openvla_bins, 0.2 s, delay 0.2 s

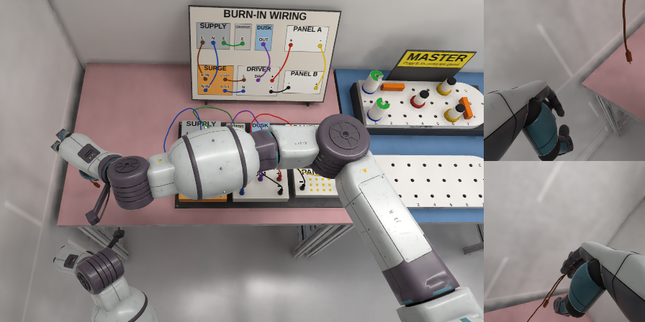R -396 -1 896, -40 11 91, -66 -72 -20, 55, tips 22 20 153, 33 96 154, 9 96 155. L -454 302 1067, -8 42 90, 97 24 -3, 10, tips 25 -36 133, 26 -80 135, 9 -54 93. Base. Camera 1201, 7 -41 -91

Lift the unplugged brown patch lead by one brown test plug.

127 132 141 128 129 128 119 128 128 128 128 128 128 128 128 128 128 128 128 128 128 128 22 128 128 128 128 128 128 128 128 128 128 128 128
